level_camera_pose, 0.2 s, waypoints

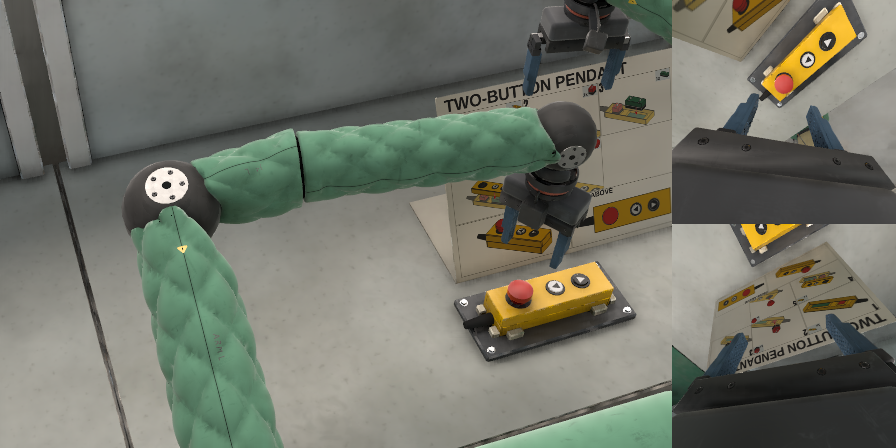R 371 908 1164, 0 100 0, -99 0 -16, 110. L 317 1050 968, 0 100 0, 81 0 -59, 68. Camera 1222, 3 72 69, 100 -3 0
R593727541500600500401500484110 L579762492500600500581500441068

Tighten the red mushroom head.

L579761492500600500581500441068
